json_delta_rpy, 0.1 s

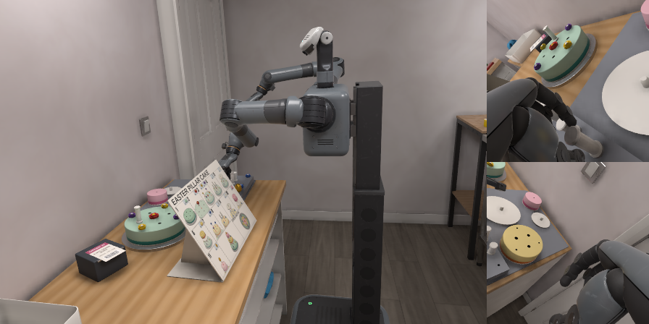R 458 -458 322, -1 0 -100, 90 43 -1, 22, tips 17 20 124, 26 73 125, 6 43 75, -13 40 67. L 511 -15 101, -2 10 -99, -41 -91 -8, 16, tips 17 -23 123, 25 -69 125, 6 -43 75, -13 -40 67. Base. Camera -22 1496 671, 26 -92 -29, -96 -25 -8

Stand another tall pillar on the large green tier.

{"right": {"grip": 0.24}, "left": {"grip": 0.02, "index": {"index_x": -0.2, "index_y": 1.8, "index_z": 0.1}}}
